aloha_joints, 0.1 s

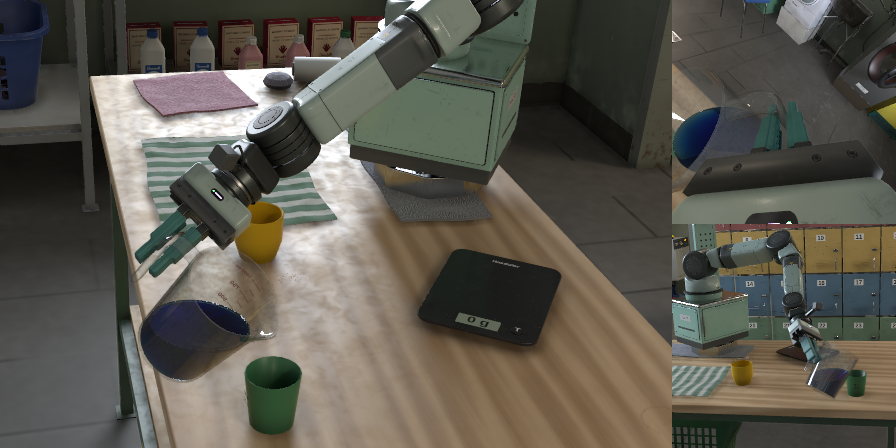R joints -28 77 -54 84 -11 -13 -146, 718 -164 168, 75 -44 -50, -14 -83 54, 13. Camera 1718 386 829, -84 -27 -47, -33 94 6
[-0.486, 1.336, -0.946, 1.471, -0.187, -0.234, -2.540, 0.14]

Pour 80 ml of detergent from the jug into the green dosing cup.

[-0.552, 1.410, -1.044, 1.462, -0.132, -0.205, -2.536, 0.00]
